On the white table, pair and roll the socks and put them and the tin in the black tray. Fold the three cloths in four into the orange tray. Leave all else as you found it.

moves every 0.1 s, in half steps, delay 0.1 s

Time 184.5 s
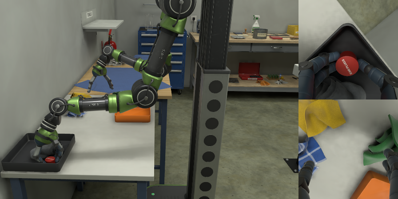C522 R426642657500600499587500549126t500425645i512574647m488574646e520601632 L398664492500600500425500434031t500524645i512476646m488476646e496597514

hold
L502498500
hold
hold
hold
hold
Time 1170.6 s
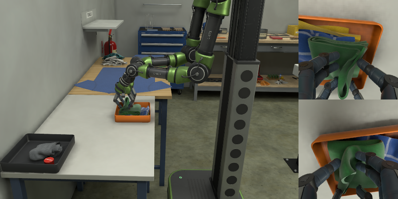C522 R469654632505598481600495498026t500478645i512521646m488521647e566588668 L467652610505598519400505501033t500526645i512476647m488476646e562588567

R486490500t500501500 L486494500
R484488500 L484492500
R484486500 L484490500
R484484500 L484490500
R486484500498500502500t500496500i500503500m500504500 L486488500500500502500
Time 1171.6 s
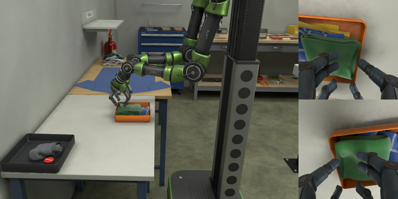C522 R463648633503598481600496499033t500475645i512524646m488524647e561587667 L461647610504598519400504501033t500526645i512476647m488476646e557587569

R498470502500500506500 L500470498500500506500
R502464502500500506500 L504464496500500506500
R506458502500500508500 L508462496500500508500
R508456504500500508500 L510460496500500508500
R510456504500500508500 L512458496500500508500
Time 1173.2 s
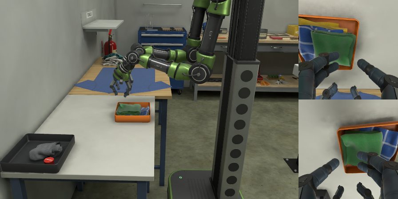C522 R463632634493598480600507498036t500473646i512525646m488526647e567588669 L462632609493598519400493501036t500527645i512474647m488474646e564588567

R510486512500508504500t500473500i500527500m500527500 L512486486500492502500t500527500i500473500m500473500
R516478518500512504500t500475500i500528500m500526500 L518480478500490504500t500526500i500472500m500472500
R522472524500514506500t500473500i500526500m500526500 L522472470502486506500t500524501i500474500m500474500
R526466528500516506500 L525468464502484508500t500516500
R528466530500518508500i500510499m500511499 L527466460502482508500t500510499i500491499m500491499
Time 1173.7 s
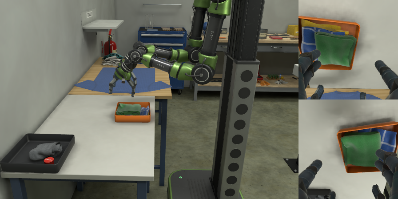C522 R465629636489598481599510492111t500435646i512564647m488563648e571589670 L464629606490598519401491496112t500565646i512435648m488435647e567588565

R528464532500520508500t500497499 L529464460500480508500
R528464532500520508500 L529464458500480506500
R530464534498520508500 L531466458502480506500
R534468534498522508500 L533468458502480508500
R541472535498522508500 L539472457502478508500
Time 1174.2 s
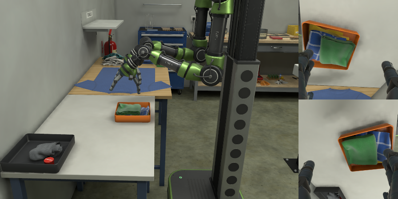C522 R471622643481597482596515479126t500425646i512574647m488574647e580589673 L470622597482597518403486482126t500575646i512426647m488426646e576589562

R545472537498524508500 L543474455502476508500
R547474539496524508500 L545476453504476508500
R549476539496524508500 L547476453504476508500
R549478539496524506500 L547478453504476508500
R549478537496524506500 L547478453504476508500
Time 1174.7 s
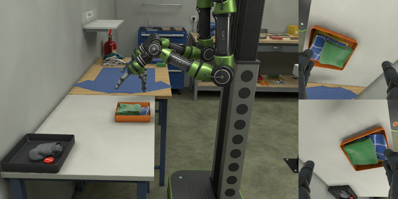C522 R479616651472595484590520462126t500425645i512574647m488574647e591588676 L479616588473595517408481465126t500575645i512426647m488426646e589588557

R549478539496524508500 L547478453504476508500
R551478539496524508500 L547478453504476506500
R551478539496524508500 L547478453504476506500
R551478539496524508500 L547478453504476508500
R547478537496522508500 L545478455504476508500
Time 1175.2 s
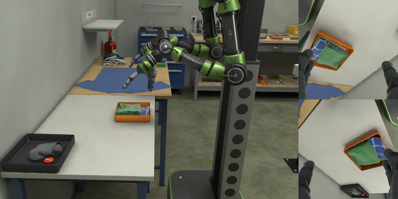C522 R489611660465593486581523446126t500425645i512574647m488574647e604585679 L488612578466593515417478449126t500575645i512426647m488426646e602585554

R545480535498522506500 L543480459504478508500
R536484529498518506500 L536484465502482506500
R528488522498514504500 L528488474502486504500
R518492514 L516492482
R508496508500506502500 L508496490500494500500
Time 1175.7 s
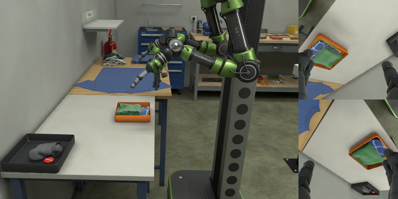C522 R498608667458590490571525434126t500425645i512574647m488574647e615580682 L497608569459590512427475436126t500575645i512426647m488426646e613581551

R504498504 L504498496
hold
L502500500500500500500
R500500500
hold
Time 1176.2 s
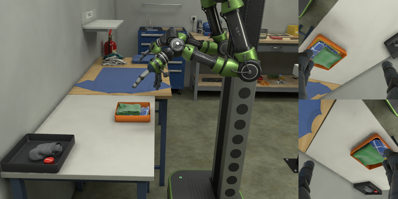C522 R499607668457590491569526432126t500425645i512574647m488574647e617580682 L498607568458590511429475434126t500575645i512426647m488426646e614580551

hold
hold
hold
R500500500
hold
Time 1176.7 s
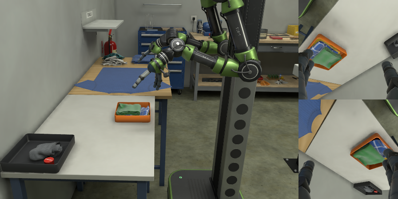C522 R499607668457590491569526432126t500425645i512574646m488574647e616580682 L498607568458590511429475435126t500575645i512426647m488426646e615580551

hold
R500500500
hold
hold
hold
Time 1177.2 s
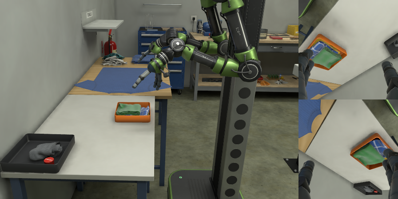C522 R499607668457590491569526432126t500425645i512574647m488574647e616580682 L498607568458590511429475435126t500575645i512426647m488426646e615580551

done
